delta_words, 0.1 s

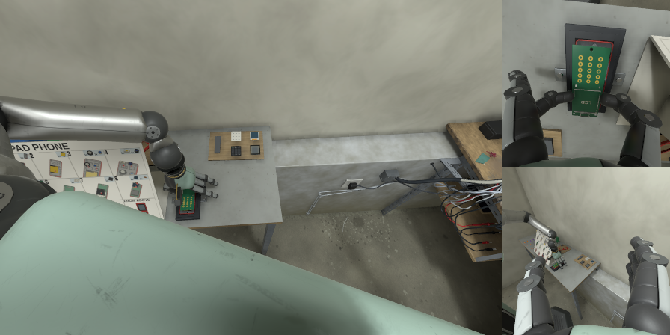R 387 200 167, -71 15 68, 69 -2 72, 126, tips 0 -75 145, 23 74 147, 0 74 147, -23 74 147. L -216 715 316, 1 100 -1, -100 1 -6, 36, tips 0 28 129, 23 -93 137, 0 -25 130, -23 -92 137. Base. Head 19 60. Camera 753, 0 87 50, 100 0 0

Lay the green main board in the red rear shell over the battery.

R right 0 tipaway 0 L left 4 down 6 near 3 close 15t500499499i500496496m500503499r500500500 B500500500
